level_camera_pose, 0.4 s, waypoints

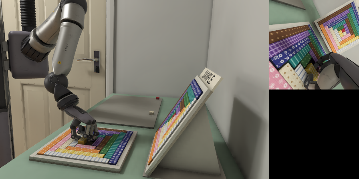R -147 287 604, -4 98 -17, 98 0 -20, 8, tips 14 24 91, 15 52 92, 5 37 56, -9 35 50. Base. Camera 302, 1 19 98, 100 -3 0
R463572401496598483598500480008t500500500i500500500m500500500r500500500 B500500500

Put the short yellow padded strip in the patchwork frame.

R463572401496598483598500480015t499495501i499505499m500500501
